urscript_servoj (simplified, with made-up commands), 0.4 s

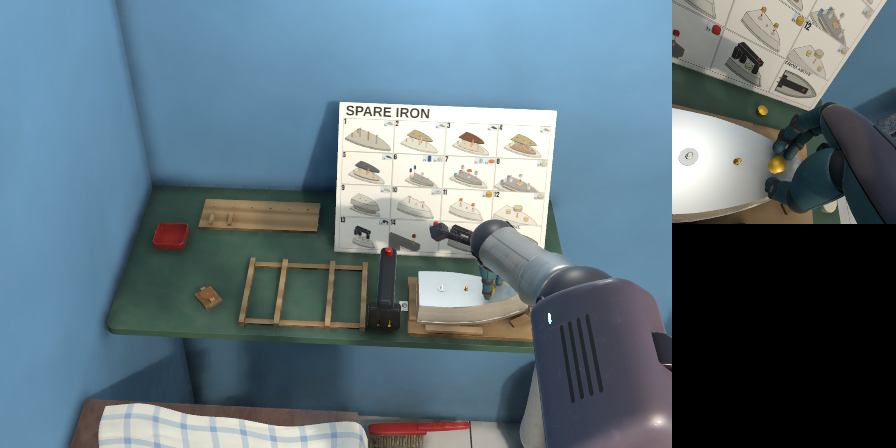R joints 6 4 -28 117 -35 32 59, 389 -270 921, -1 1 -100, 39 -92 -1, 26, tips 15 26 125, 24 67 125, 6 67 125, -10 41 66, -21 39 59. Torso joints 545. Base. Camera -202 623 2014, 56 -48 -67, -66 -75 0
servoj([0.1018, 0.0743, -0.4826, 2.0488, -0.6048, 0.5658, 1.0376])
rq_move(185)
set_thumb([0.015, 0.026, 0.125])
set_index([0.024, 0.067, 0.125])
set_middle([0.006, 0.067, 0.125])
set_ring([-0.010, 0.041, 0.066])
set_little([-0.021, 0.039, 0.059])
set_torso([0.545])
set_base([0.000, 0.000, 0.0000])

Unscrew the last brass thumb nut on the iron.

servoj([-0.0206, 0.3353, -0.5319, 1.7685, -0.5254, 1.1706, 1.8476])
set_thumb([0.015, 0.025, 0.125])
set_index([0.024, 0.068, 0.125])
